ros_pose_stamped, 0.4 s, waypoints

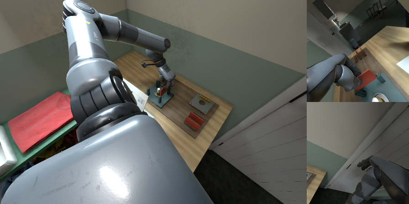R 602 1 560, 0 0 -100, 100 0 0, 96, tips 17 -13 122, 29 106 123, 6 107 125, -18 107 121. L 411 452 151, 1 -3 -100, -31 95 -3, 0, tips 17 -38 123, 24 -52 124, 6 -53 124, -14 -43 56. Base. Head 59 55. Camera 87 62 697, 30 49 -82, 86 -51 0
right_pose: {position: {x: 0.6017, y: 0.0014, z: 0.5604}, orientation: {x: -0.707, y: -0.707, z: 0.000, w: 0.000}}
right_gripper: {position: 0.0960}
right_thumb: {thumb_x: 0.0168, thumb_y: -0.0127, thumb_z: 0.1219}
right_index: {index_x: 0.0291, index_y: 0.1060, index_z: 0.1235}
right_middle: {middle_x: 0.0056, middle_y: 0.1070, middle_z: 0.1246}
right_ring: {ring_x: -0.0180, ring_y: 0.1068, ring_z: 0.1211}
left_pose: {position: {x: 0.4110, y: 0.4522, z: 0.1510}, orientation: {x: -0.159, y: 0.987, z: -0.014, w: 0.003}}
left_gripper: {position: 0.0000}
left_thumb: {thumb_x: 0.0165, thumb_y: -0.0377, thumb_z: 0.1231}
left_index: {index_x: 0.0240, index_y: -0.0523, index_z: 0.1242}
left_middle: {middle_x: 0.0056, middle_y: -0.0530, middle_z: 0.1238}
left_ring: {ring_x: -0.0136, ring_y: -0.0433, ring_z: 0.0561}
base: {forward: 0.0000, left: 0.0000, turn_left: 0.000}
head: {pan: 1.030, tilt: 0.959}

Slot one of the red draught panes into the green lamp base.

right_pose: {position: {x: 0.6017, y: 0.0013, z: 0.5604}, orientation: {x: -0.707, y: -0.707, z: 0.000, w: 0.000}}
left_pose: {position: {x: 0.4108, y: 0.4517, z: 0.1249}, orientation: {x: -0.159, y: 0.987, z: -0.014, w: 0.003}}
left_gripper: {position: 0.0003}
left_thumb: {thumb_x: 0.0182, thumb_y: -0.0493, thumb_z: 0.1192}
left_index: {index_x: 0.0230, index_y: -0.0463, index_z: 0.1218}
left_middle: {middle_x: 0.0056, middle_y: -0.0485, middle_z: 0.1216}
left_ring: {ring_x: -0.0135, ring_y: -0.0433, ring_z: 0.0560}
head: {pan: 1.030, tilt: 0.958}
